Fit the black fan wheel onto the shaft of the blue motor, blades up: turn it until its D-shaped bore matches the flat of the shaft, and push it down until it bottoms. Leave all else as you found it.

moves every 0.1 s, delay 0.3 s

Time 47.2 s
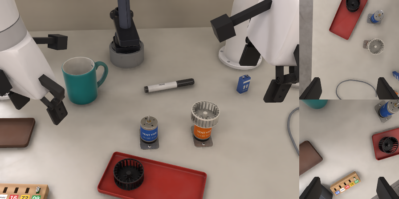C541 R455607365516599504585489448089e387507441 L549586359487599497483501598089e578502464

hold
L486509499499495502500
L466523497497487505500
L447536497496480507500
L442540495495477508500
L441539495495476508500
L442540496495477508500
L441540495494476508500
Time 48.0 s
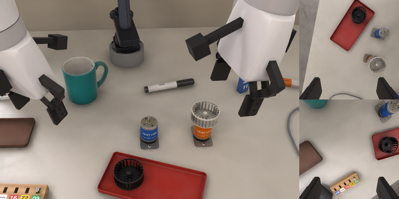C541 R455607365516599504585489448089e387507441 L536594358482598491465503594089e576502462

L442542495494476509500
L443543496494476509500
L445544497494477509500
L457534497495483507500
L475519499497491504500
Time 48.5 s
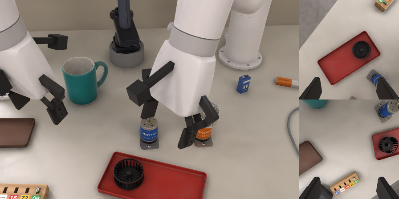C541 R455607365515599504585489448089e387507441 L508613355476594475432502573089e566503449

hold
hold
R500500500
L500502499501500499481
L499510499506500496500
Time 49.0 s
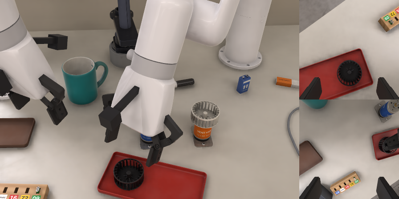C541 R455607365516599504585489448089e387507441 L495624355475591466419500559089e554507439

L498519498510500493500
L499525498511500492500
L499526498508500494500
L498524498504500497500
L498520499
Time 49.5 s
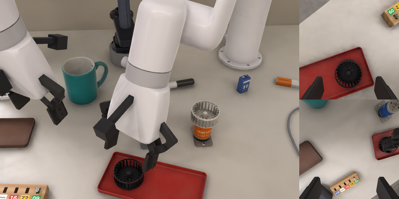C541 R455607365516599504585489448089e387507441 L495628354481595474419500559080e551509437

L499512499
hold
L500501500500500500500
L500500500500500500478
hold
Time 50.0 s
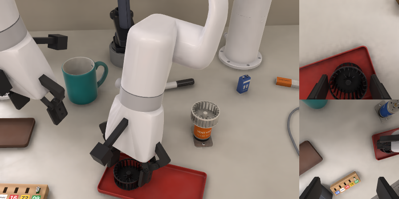C541 R455607365516599504585489448089e387507441 L494637353485597479419500559070e546514430

hold
hold
hold
hold
hold
hold
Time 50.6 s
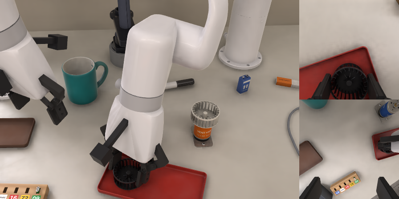C541 R455607365516599504585489448089e387507441 L494637353485596479419500559059e546514430

hold
hold
R504496496494498492500 L499476501501500502500
R508493491487496483500 L499454502504500505500e522483522
R510490488483494477500 L496444502508499515500
